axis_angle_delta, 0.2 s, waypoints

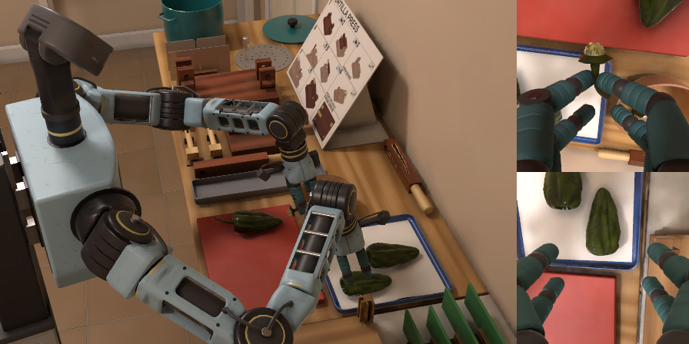R 529 -212 131, 31 17 -94, -20 -95 -24, 79, tips 19 -47 131, 19 48 131, -19 48 131, -19 -47 131. L 538 9 105, 16 -12 -98, 13 99 -10, 0, tips 19 2 128, 19 -14 133, -19 -15 131, -19 15 131. Base. Camera -51 -1146 1201, 30 73 -61, 92 -40 -3

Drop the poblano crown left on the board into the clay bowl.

right position: 0.0 0.0 0.0; gripper: 7.9; thumb: 0.0 0.0 0.0; index: 0.0 0.0 0.0; middle: 0.0 0.0 0.0; ring: 0.0 0.0 0.0
left position: 5.6 4.3 -0.2; rotation: -0.65 -0.76 0.00 2.8; gripper: 0.0; thumb: 0.0 -0.8 -0.4; index: 0.0 1.4 -0.5; middle: 0.0 0.0 0.0; ring: 0.0 0.0 0.0
base: 0.0 0.0 0.0
